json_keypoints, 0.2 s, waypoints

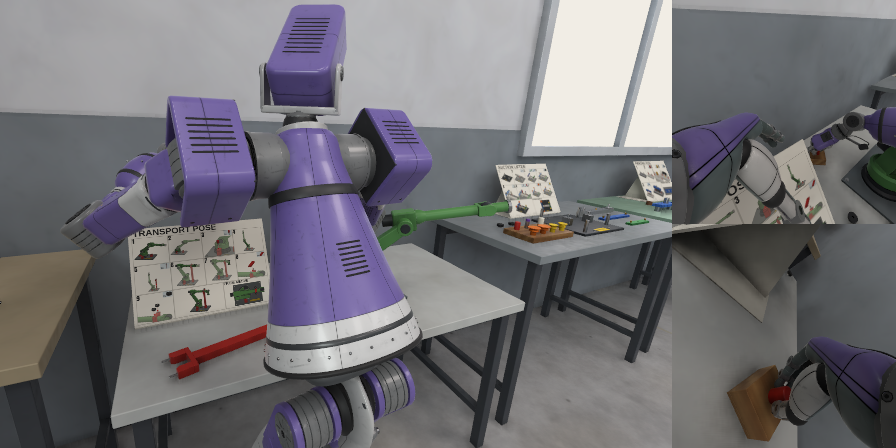R 647 -255 59, 37 -20 -91, 47 88 -1, 15, tips 15 30 124, 24 60 126, 6 59 125, -10 40 62. L 512 36 355, -15 -47 -87, -90 43 -8, 96, tips 15 12 123, 23 -106 124, 6 -106 125, -10 -40 66. Base. Camera -565 306 614, 81 -51 -29, -52 -85 4
{"right": {"points": [603.1, -231.2, 168.2, 638.7, -270.9, 59.3, 655.2, -239.9, 59.0], "thumb": [14.8, 29.6, 124.1], "index": [23.7, 60.1, 125.7], "middle": [6.2, 59.4, 125.0], "ring": [-9.9, 40.3, 62.1]}, "left": {"points": [529.3, 91.7, 459.8, 459.5, 60.5, 350.7, 564.1, 11.1, 359.5], "thumb": [15.1, 12.3, 123.0], "index": [23.2, -105.6, 124.3], "middle": [6.0, -106.2, 125.3], "ring": [-9.6, -40.1, 65.9]}, "base": [0.0, 0.0, 0.000]}

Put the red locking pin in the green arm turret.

{"right": {"points": [603.2, -231.1, 167.5, 642.3, -264.1, 58.6, 651.7, -246.5, 58.4], "thumb": [16.9, 42.6, 121.1], "index": [22.7, 54.1, 123.4], "middle": [6.0, 55.1, 122.9], "ring": [-9.9, 40.3, 59.1]}, "left": {"points": [529.6, 91.6, 459.9, 459.8, 60.4, 350.7, 564.4, 11.0, 359.6], "thumb": [15.1, 12.0, 123.1], "index": [22.6, -105.7, 124.2], "middle": [5.5, -106.2, 125.3], "ring": [-9.7, -39.9, 66.7]}}
